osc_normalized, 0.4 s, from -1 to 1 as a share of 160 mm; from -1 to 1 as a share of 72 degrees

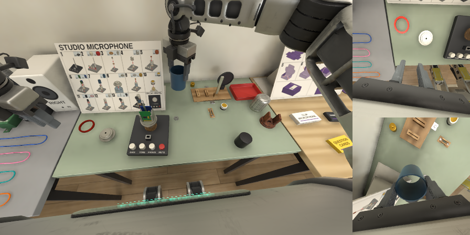R 530 -61 186, 1 0 -100, -76 -65 -1, 67. L 330 340 192, 0 0 -100, -26 -97 0, 30. Base. Head -6 55. Camera 112 -8 476, 57 -6 -82, -10 -99 0

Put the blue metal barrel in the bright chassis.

[-0.331, 0.104, 0.509, 0.001, -0.003, 0.168, -0.04, 0.000, 0.000, 0.000, 0.000, 0.000, 0.000, 0.45, 0.000, 0.000, 0.000, 0.000, 0.000]
